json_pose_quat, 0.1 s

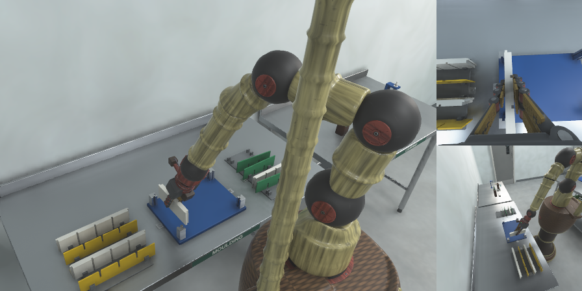R 514 207 98, 46 9 -88, 19 -98 0, 16. Base. Camera -391 543 1052, 70 -39 -59, -44 -89 6
{"arm": {"position": [0.514, 0.207, 0.098], "rotation": [0.022, -0.966, -0.092, -0.241], "gripper": 0.016}, "base": [0.000, 0.000, 0.000]}

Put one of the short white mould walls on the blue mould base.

{"arm": {"position": [0.515, 0.207, 0.098], "gripper": 0.008}}
